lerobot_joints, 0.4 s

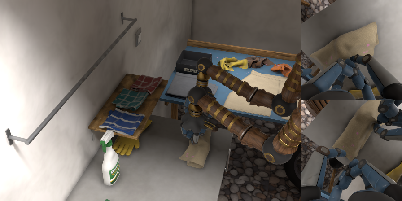R joints -16 4 33 101 13 -109 -13, 545 -294 988, 0 27 -96, 100 0 0, 53, tips 0 -37 175, -25 0 113, 0 35 179, 16 0 150. L joints -70 18 40 86 -9 -97 -39, 529 -137 973, 2 -6 -100, -37 93 -6, 0, tips 0 6 175, -25 0 113, 0 -13 179, 16 0 150. Torso joints 666. Base. Camera 279 1205 2206, 27 -76 -59, -95 -32 -1
{"right_j1.pos": -16.0, "right_j2.pos": 4.1, "right_j3.pos": 33.3, "right_j4.pos": 100.9, "right_j5.pos": 13.4, "right_j6.pos": -108.6, "right_j7.pos": -13.4, "right_grip.pos": 27, "right_thumb_x.pos": 0.0, "right_thumb_y.pos": -37.3, "right_thumb_z.pos": 175.4, "right_index_x.pos": -24.9, "right_index_y.pos": 0.0, "right_index_z.pos": 112.6, "right_middle_x.pos": 0.0, "right_middle_y.pos": 34.9, "right_middle_z.pos": 178.6, "right_ring_x.pos": 15.9, "right_ring_y.pos": -0.4, "right_ring_z.pos": 150.2, "left_j1.pos": -69.7, "left_j2.pos": 17.9, "left_j3.pos": 39.7, "left_j4.pos": 85.9, "left_j5.pos": -9.0, "left_j6.pos": -96.7, "left_j7.pos": -38.7, "left_grip.pos": 0, "left_thumb_x.pos": 0.0, "left_thumb_y.pos": 5.6, "left_thumb_z.pos": 175.4, "left_index_x.pos": -25.4, "left_index_y.pos": 0.0, "left_index_z.pos": 112.8, "left_middle_x.pos": 0.2, "left_middle_y.pos": -12.7, "left_middle_z.pos": 179.4, "left_ring_x.pos": 15.5, "left_ring_y.pos": 0.3, "left_ring_z.pos": 149.6, "t1.pos": 666.1, "forward.pos": 0.0, "left.pos": 0.0, "turn_left.pos": 0.0}

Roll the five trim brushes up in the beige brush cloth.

{"right_j1.pos": -16.0, "right_j2.pos": 4.1, "right_j3.pos": 33.3, "right_j4.pos": 101.0, "right_j5.pos": 13.5, "right_j6.pos": -108.6, "right_j7.pos": -13.3, "right_grip.pos": 27, "right_thumb_x.pos": 0.0, "right_thumb_y.pos": -37.1, "right_thumb_z.pos": 175.4, "right_index_x.pos": -25.9, "right_index_y.pos": 0.0, "right_index_z.pos": 113.9, "right_middle_x.pos": 0.0, "right_middle_y.pos": 35.1, "right_middle_z.pos": 178.5, "right_ring_x.pos": 18.7, "right_ring_y.pos": -0.4, "right_ring_z.pos": 147.3, "left_j1.pos": -71.5, "left_j2.pos": 12.9, "left_j3.pos": 42.2, "left_j4.pos": 93.8, "left_j5.pos": 2.2, "left_j6.pos": -96.4, "left_j7.pos": -37.8, "left_grip.pos": 0, "left_thumb_x.pos": 0.0, "left_thumb_y.pos": 2.3, "left_thumb_z.pos": 173.8, "left_index_x.pos": -26.1, "left_index_y.pos": 0.0, "left_index_z.pos": 113.4, "left_middle_x.pos": 0.2, "left_middle_y.pos": -3.8, "left_middle_z.pos": 174.3, "left_ring_x.pos": 18.1, "left_ring_y.pos": 0.3, "left_ring_z.pos": 146.9, "t1.pos": 666.1, "forward.pos": 0.0, "left.pos": 0.0, "turn_left.pos": 0.0}
